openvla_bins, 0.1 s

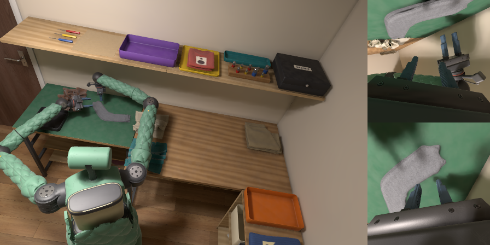R -705 -208 2059, -12 70 70, -27 -70 66, 36. L -746 -160 1921, 74 -11 66, -35 -91 23, 50. Base. Camera 1547, 15 -67 -73

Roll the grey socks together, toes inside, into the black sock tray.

121 129 131 128 121 120 83 128 131 126 121 134 117 117 128 128 128
